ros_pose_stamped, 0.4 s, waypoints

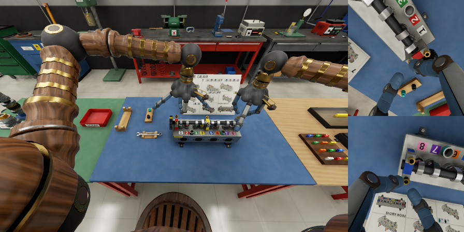R 626 -286 207, -1 0 -100, 39 92 0, 16, tips 0 -19 178, 145 0 159, 0 16 177, -141 0 162. L 572 54 233, -1 7 -100, -96 -29 -1, 19, tips 0 20 178, 146 0 157, 1 -19 179, -146 0 158. Base. Head 10 48. Camera 114 12 689, 65 12 -75, 18 -98 0
right_pose: {position: {x: 0.6258, y: -0.2858, z: 0.2070}, orientation: {x: -0.198, y: -0.980, z: -0.001, w: 0.003}}
right_gripper: {position: 0.0157}
right_thumb: {thumb_x: 0.0000, thumb_y: -0.0188, thumb_z: 0.1781}
right_index: {index_x: 0.1446, index_y: 0.0000, index_z: 0.1588}
right_middle: {middle_x: 0.0001, middle_y: 0.0165, middle_z: 0.1774}
right_ring: {ring_x: -0.1408, ring_y: 0.0000, ring_z: 0.1622}
left_pose: {position: {x: 0.5718, y: 0.0538, z: 0.2327}, orientation: {x: -0.802, y: 0.596, z: 0.027, w: 0.027}}
left_gripper: {position: 0.0188}
left_thumb: {thumb_x: 0.0000, thumb_y: 0.0197, thumb_z: 0.1784}
left_index: {index_x: 0.1463, index_y: 0.0000, index_z: 0.1573}
left_middle: {middle_x: 0.0006, middle_y: -0.0187, middle_z: 0.1785}
left_ring: {ring_x: -0.1457, ring_y: -0.0001, ring_z: 0.1579}
base: {forward: 0.0000, left: 0.0000, turn_left: 0.000}
head: {pan: 0.176, tilt: 0.841}

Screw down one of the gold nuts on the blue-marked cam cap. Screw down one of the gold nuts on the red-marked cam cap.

right_pose: {position: {x: 0.6265, y: -0.2844, z: 0.2053}, orientation: {x: -0.199, y: -0.980, z: -0.001, w: 0.002}}
right_gripper: {position: 0.0182}
right_thumb: {thumb_x: 0.0000, thumb_y: -0.0188, thumb_z: 0.1791}
right_index: {index_x: 0.1456, index_y: 0.0000, index_z: 0.1577}
right_middle: {middle_x: 0.0001, middle_y: 0.0195, middle_z: 0.1794}
right_ring: {ring_x: -0.1458, ring_y: 0.0000, ring_z: 0.1570}
left_pose: {position: {x: 0.5681, y: 0.0760, z: 0.2134}, orientation: {x: -0.921, y: 0.387, z: 0.022, w: 0.036}}
left_gripper: {position: 0.0189}
left_thumb: {thumb_x: 0.0000, thumb_y: 0.0198, thumb_z: 0.1784}
left_index: {index_x: 0.1470, index_y: 0.0000, index_z: 0.1571}
left_middle: {middle_x: 0.0006, middle_y: -0.0188, middle_z: 0.1785}
left_ring: {ring_x: -0.1458, ring_y: -0.0001, ring_z: 0.1581}
